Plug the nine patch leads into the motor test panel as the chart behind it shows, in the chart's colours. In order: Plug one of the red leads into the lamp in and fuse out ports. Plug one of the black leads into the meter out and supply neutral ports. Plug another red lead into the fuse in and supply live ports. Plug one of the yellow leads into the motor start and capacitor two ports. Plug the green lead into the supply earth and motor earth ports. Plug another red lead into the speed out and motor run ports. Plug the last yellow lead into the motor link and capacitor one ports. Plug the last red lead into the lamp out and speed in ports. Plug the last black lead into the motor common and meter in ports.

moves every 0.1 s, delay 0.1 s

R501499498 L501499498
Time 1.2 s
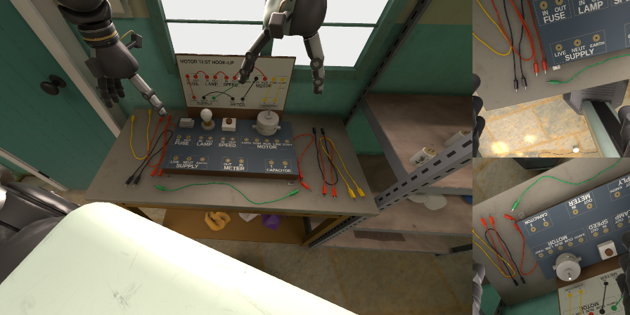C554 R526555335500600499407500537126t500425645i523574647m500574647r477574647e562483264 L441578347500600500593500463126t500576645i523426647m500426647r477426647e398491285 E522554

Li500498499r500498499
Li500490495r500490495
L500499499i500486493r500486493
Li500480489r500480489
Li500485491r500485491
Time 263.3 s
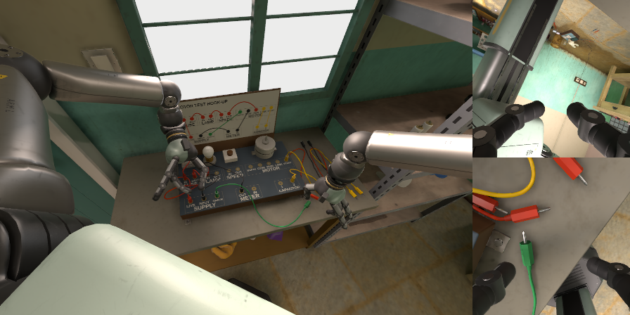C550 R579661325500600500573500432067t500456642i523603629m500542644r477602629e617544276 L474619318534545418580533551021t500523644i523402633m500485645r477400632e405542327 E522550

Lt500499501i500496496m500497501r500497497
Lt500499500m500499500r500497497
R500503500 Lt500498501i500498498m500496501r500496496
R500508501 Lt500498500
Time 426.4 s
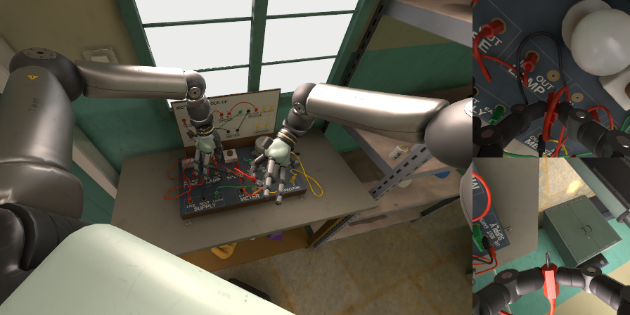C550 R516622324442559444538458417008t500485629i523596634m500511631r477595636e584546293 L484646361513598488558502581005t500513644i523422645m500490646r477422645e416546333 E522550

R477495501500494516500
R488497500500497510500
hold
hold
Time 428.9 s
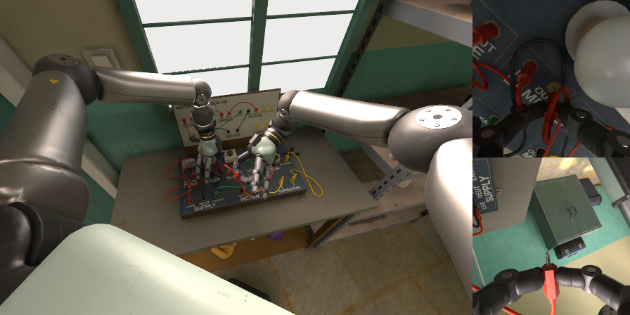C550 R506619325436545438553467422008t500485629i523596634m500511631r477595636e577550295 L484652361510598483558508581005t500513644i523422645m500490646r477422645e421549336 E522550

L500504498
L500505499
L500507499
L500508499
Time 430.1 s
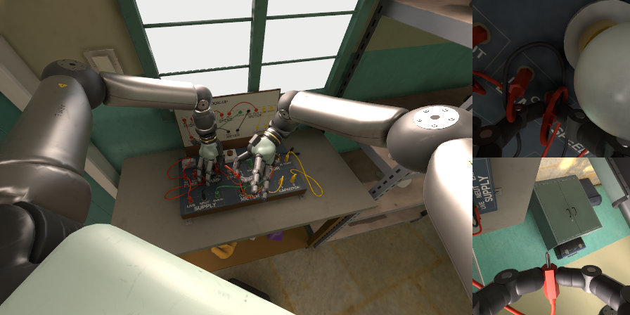C550 R506619325436545438553467422008t500485629i523596634m500511631r477595636e576550296 L485657362511598483558508581005t500511643i523422645m500489646r477422645e422552337 E522550

Re498500500 L499502498t500483492i500494497m500530483r500493496
L500502498t500497498i500486492m500510495r500483490e503499500
Lt500508501i500482489m500494500e502499501
Lt500509502i500482488m500492501r500487491
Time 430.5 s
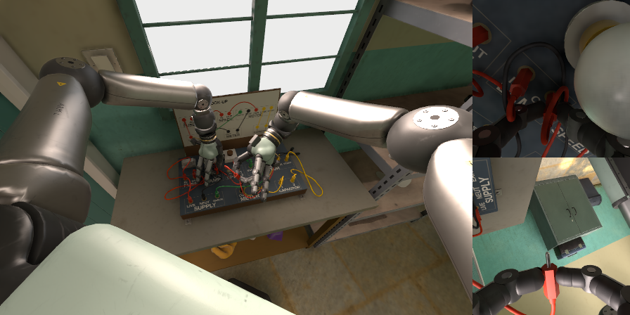C550 R506619325436545438553467422008t500485629i523596634m500511631r477595636e576550296 L484656362510598483558508581008t500514643i523410639m500488645r477410638e423551336 E522550

L500500498t500509502i500487491m500491501r500489491
L500489498i500493494m500492501r500491493
L501477497500500500500t500502501m500495501
L502467495i500498498m500499500
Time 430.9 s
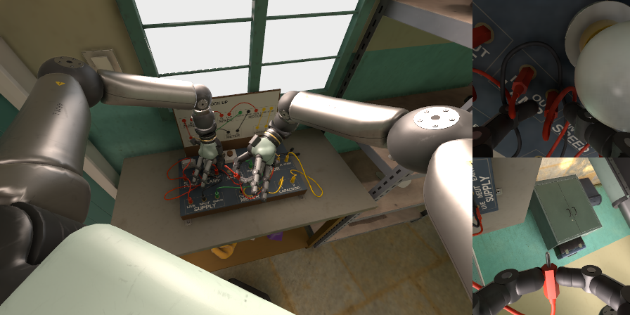C550 R506620325436545438553467422008t500485629i523596634m500511631r477595636e577551295 L484655361510598483558508581025t500521645i523399631m500479646r477399630e422550336 E522550

L503460492500500499500t500499500m500502500
L504455488500502495500i500496496
L505452483500505490500m500502500
L506452477501506488500i500497497
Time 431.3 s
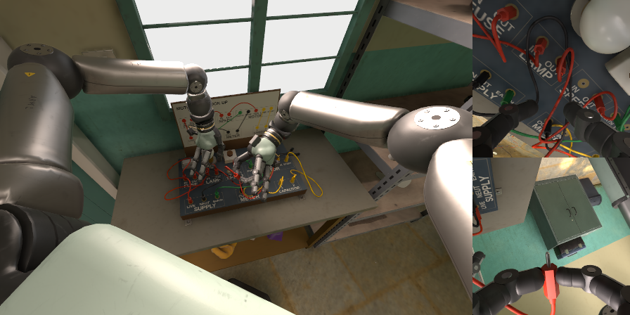C550 R505620325436545438553467422008t500485629i523596634m500511631r477595636e576551295 L485637358515597483560505580023t500521645i523399631m500480647r477397629e416544333 E522550

L508454472502506487500
L510457467502506487500
L511461464502506488500e474495480
L513465463502506488500
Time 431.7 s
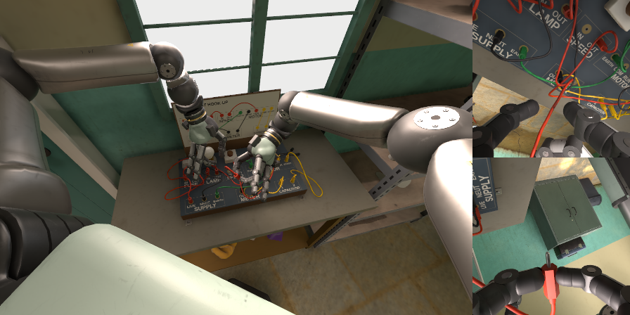C550 R506620325436545438553467422008t500485629i523596634m500511631r477595636e577550295 L490616344534593484567488573023t500521645i523400631m500481647r477397629e400540322 E522550

L513469463502506488500
L513474467503506487500
L513481471503506487500
L513491477503506487500
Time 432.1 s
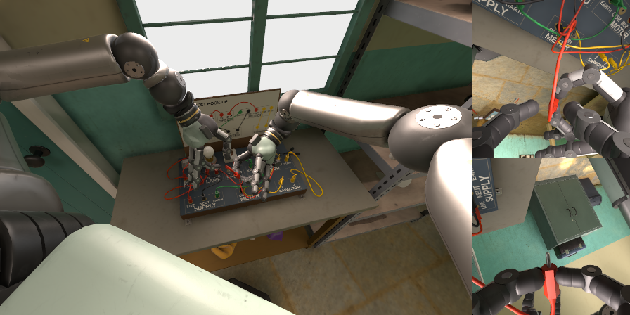C550 R506619325436545438553467422008t500485629i523596634m500511631r477595636e577550296 L495605331547587485569474567023t500521645i523400631m500481647r477397629e392541316 E522550

L513499483503505488500
L509502490502503492500
hold
hold
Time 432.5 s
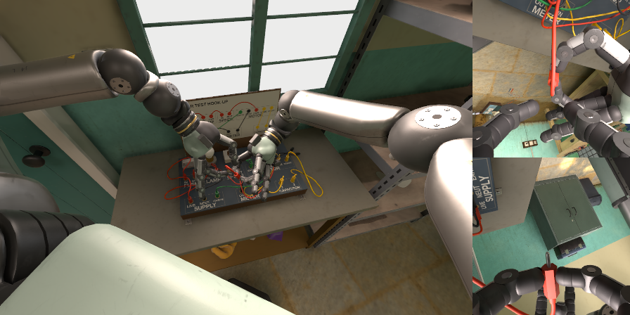C550 R506619325436545438553467422008t500485629i523596634m500511631r477595636e577550296 L500604326558580485569462562023t500521645i523400631m500481647r477397629e387545312 E522550

hold
L503507498502502499500
L506514498503504498500
L508518500502503498500
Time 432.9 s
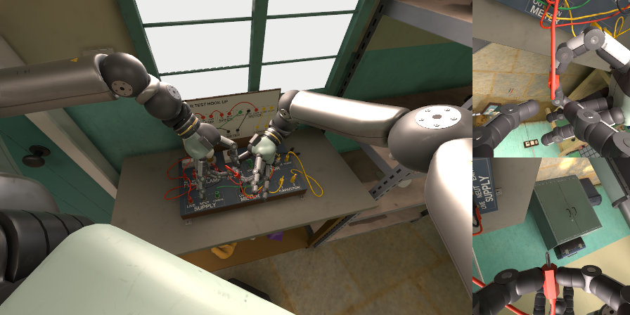C550 R506619325436545438553467422008t500485629i523596634m500511631r477595636e577550296 L500606326558580485570461560023t500521645i523400631m500481647r477397629e387545312 E522550

L509517502
L507515501
L506510500501500500500
L503505499
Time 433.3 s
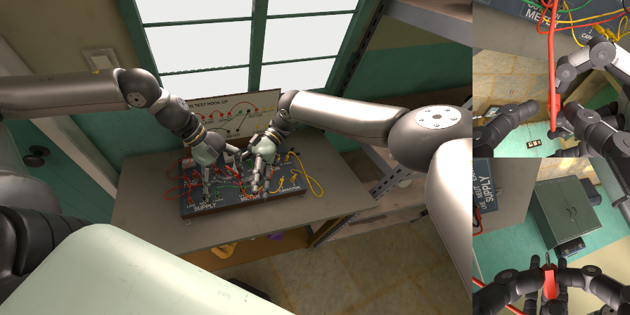C550 R506619325436545438553467422008t500485629i523596634m500511631r477595636e577550295 L504614327559579485570459558023t500521645i523400631m500481647r477397629e390547315 E522550

hold
hold
Lt500498500i500498498m500502500
Lt500494500m500505500
hold
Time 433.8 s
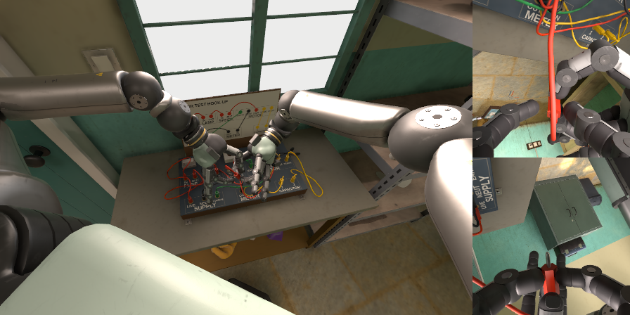C550 R506619325436545438553467422008t500485629i523596634m500511631r477595636e577550296 L504614327559579485570459558022t500521645i523400631m500481647r477397629e390547315 E522550

Lt500494500m500505500
Lt500494500m500505500
Lt500499500m500505500
Lm500502500
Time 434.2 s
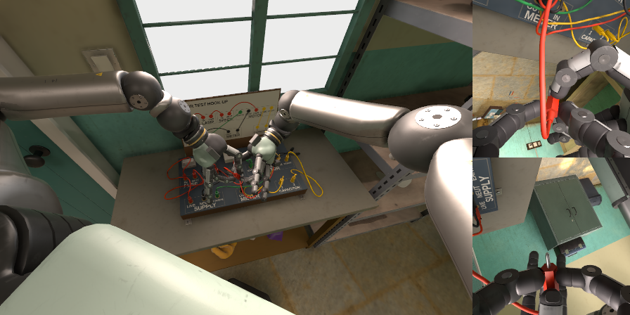C550 R506619325436545438553467422008t500485629i523596634m500511631r477595636e577550296 L504614327559579485570459558011t500515645i523400632m500486647r477397629e390547315 E522550

Lt500489495i500498499m500516493r500502502
Lt500477489i500501501m500529483r500506505
Lt500470483i500505504m500538473
Li500506505r500506505
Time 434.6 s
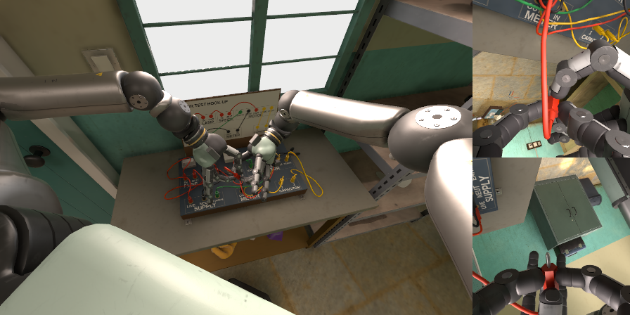C550 R506619325436545438553467422008t500485629i523596634m500511631r477595636e577550296 L504614327559579485570459558007t500513645i523400632m500489646r477399631e390547315 E522550

Li500507505m500538474r500506505
Li500506505r500507505
Li500506504r500507505
Li500506504r500506504
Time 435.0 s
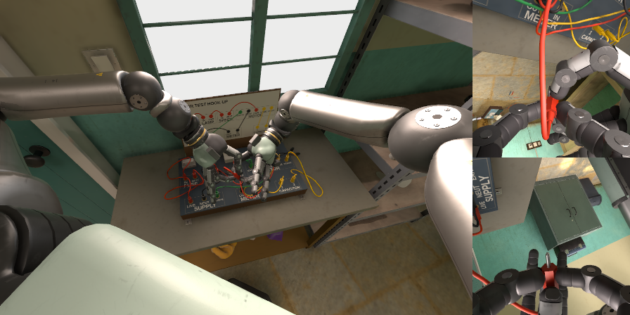C550 R506619325436545438553467422008t500485629i523596634m500511631r477595636e577550296 L504614327559579485570459558005t500512644i523408638m500489646r477407637e390547315 E522550

Rt500503499m500496498r500503498 Lr500506504
Rt500501499m500499499r500501499
Rt500499500m500501500r500499500 Li500503501
Rr500499501
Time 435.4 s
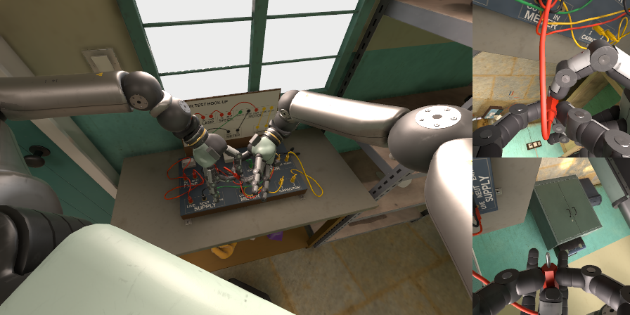C550 R506619325436545438553467422008t500485629i523596634m500511631r477596635e577550296 L504614327559579485570459558005t500512644i523413641m500489646r477414642e390547315 E522550

Rt500499500m500501500 Li500502501
Rt500498500m500501500 Li500505502
Rt500496500m500503500
Rt500494500i500502498m500507500r500502498
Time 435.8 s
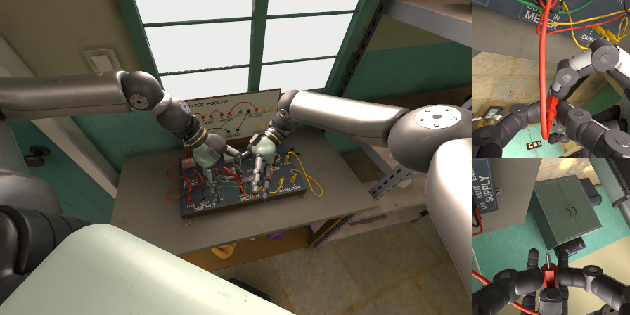C550 R506619325436545438553467422011t500484629i523596634m500512631r477596635e577550296 L504614327559579485570459558005t500512644i523417643m500489646r477415642e390547315 E522550

Rt500496500i500504497m500506500r500505496 Li500503501r500499499
Ri500505496
Ri500504497r500506494 Lr500500499
Lr500502501
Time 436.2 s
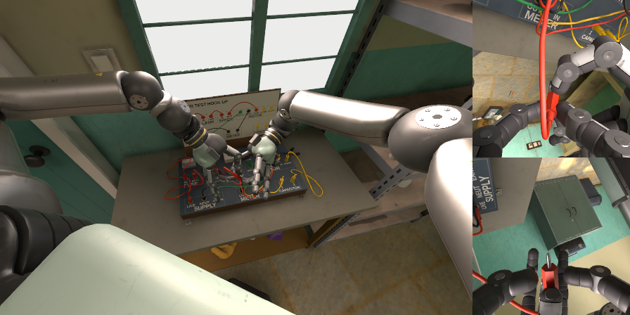C550 R506619325436545438553467422021t500479629i523601631m500518631r477598633e577550296 L504614327559579485570459558005t500512644i523422645m500489646r477415642e390547315 E522550

Ri500502498r500503497 Lr500504502
Ri500501499 Lr500505502
Ri500501499
Ri500502498 Lr500503501
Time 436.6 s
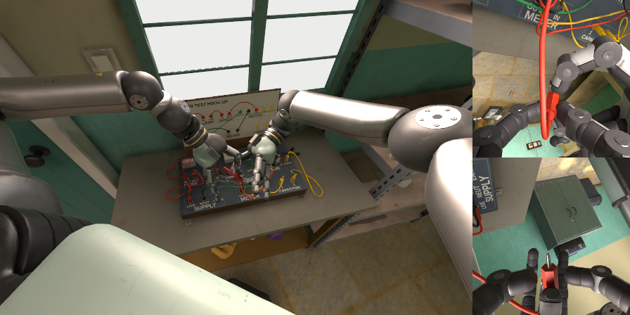C550 R506619325436545438553467422022t500479629i523601630m500519631r477598633e577550296 L504614327559579485570459558005t500512644i523422645m500489646r477418644e390547315 E522550

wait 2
R501499498 B500500501
L502499498 B501499502
R502499498500501500500 L502499498500501500500 B501499504
R503499497 L503499498 B501498506
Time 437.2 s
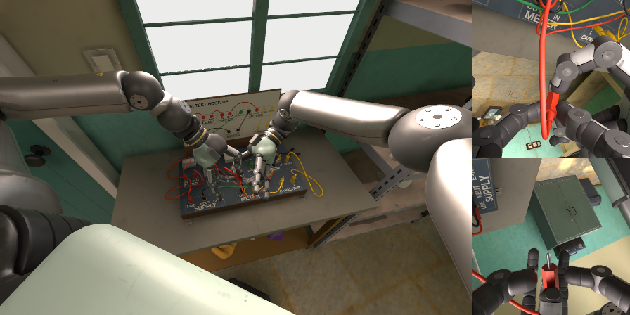C550 R506619325435545438552467421022t500479629i523601631m500519631r477599633e578550295 L504614327559579485571459558005t500512644i523422645m500489646r477421644e390547315 E522550

R504500497500502500500 L504499498500502500500 B502497508
R504499496 L504499497500502500500 B503496509
R505499497500502501500 L505499497500502500500 B503496511
R504499497500503500500 L505499498500502500500 B503496512
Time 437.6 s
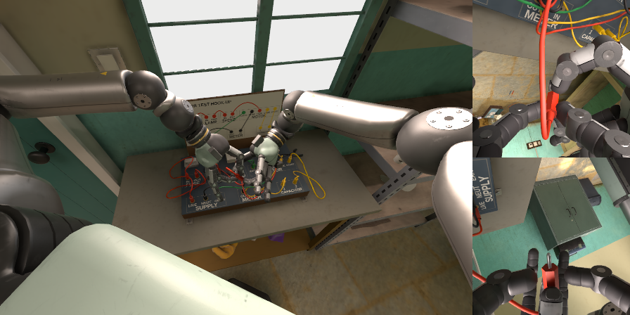C550 R507619324434545440551467420022t500479629i523601631m500519631r477599633e580551295 L505614326559579483572459556005t500512644i523422645m500489646r477421644e391547317 E522550

R504499496500503500500 L504499497500503500500e506495505 B503495514
R505499495500503500500 L505499496500503500500 B504494515
R506499494501503500500 L506499496500503500500 B504494517
R507499494501504500500 L507499496501504500500 B505494518
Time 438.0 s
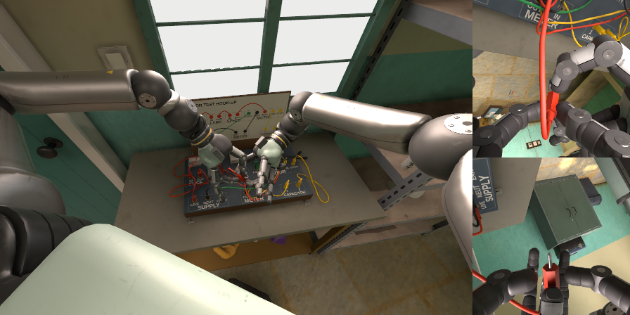C550 R509619323431545443547467418022t500479629i523601631m500519631r477599633e586552293 L507615325558579480574459553005t500512644i523422645m500489646r477421644e394546319 E522550

R507500495500504500500 L507499496501504500500 B505493519
R506500495500504500500 L506499496500504500500 B505493520
R506499495500504500500 L507499496500504500500 B505493521
R506498494500504501500 L507499495500504500500 B506492522
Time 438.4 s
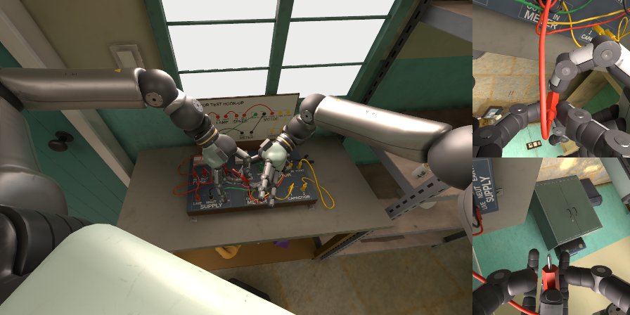C550 R511619322428545447542467415022t500479629i523601631m500519631r477599633e594555290 L510615324557579477577459548005t500512644i523422645m500489646r477421644e396545321 E522550

R507499493500504501500 L507499495500504500500 B506492522
R508500493500505500500 L508500495500505500500 B506492522
R508499493500505500500 L508500494500505500500 B506491523
R507499493500504500500 L507499494500505500500 B506491524
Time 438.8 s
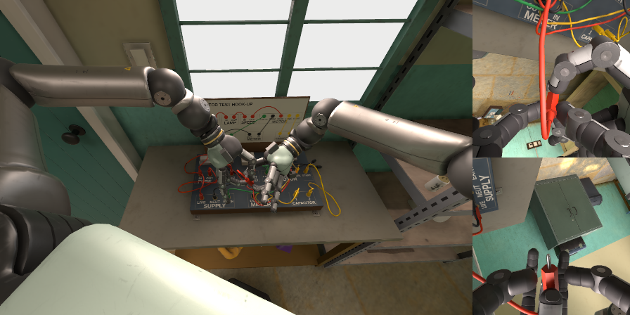C550 R514619320425545452536467413022t500479629i523601631m500519631r477599633e602559285 L513615322555579473580459543005t500512644i523422645m500489646r477421644e400544324 E522550

R507499493500504500500 L508499494500505500500 B506491525
R507499493500505500500 L507499494500505500500 B506491525
R507499493500505500500 L507499494500505500500 B507491525
R507500492500505500500 L508499493501505500500 B507492524
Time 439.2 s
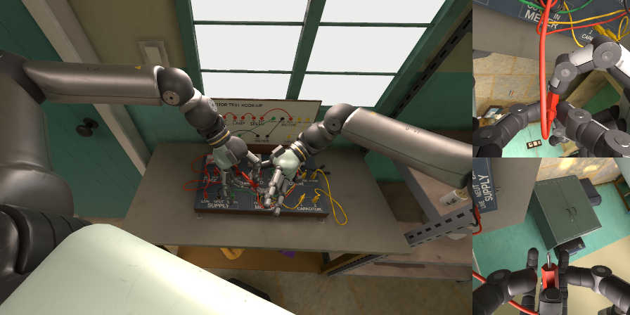C550 R517619318422545458530467410022t500479629i523601631m500519631r477599633e610562280 L516615320553579469583459537005t500512644i523422645m500489646r477421644e404544327 E522550

R507499493500505500500 L508499494500505500500 B506492524
R507499493500505500500 L507499494500504500500 B506491524
R506499492500505501500 L506499493500504500500 B506491524
R506499492501504501500 L507499493500505500500 B506492523
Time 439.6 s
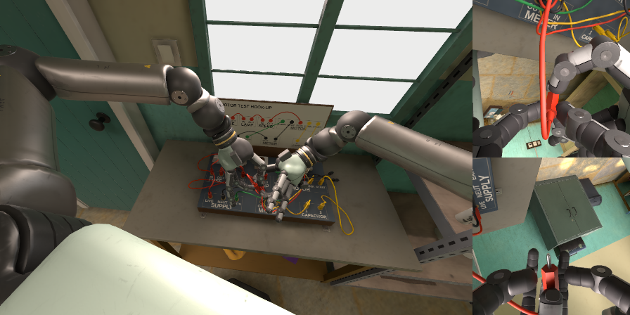C550 R520619315418545464522467408022t500479629i523601631m500519631r477599633e618567274 L519615318550579465586459530005t500512644i523422645m500489646r477421644e409543329 E522550

R506500493500504500500 L507499494500505500500 B506492522
R505499494500504500500 L506499494501504500500 B506492521
R505499493500504500500 L505499494501504500500 B505492521
R505499493500504500500 L505499494500504500500 B505493520
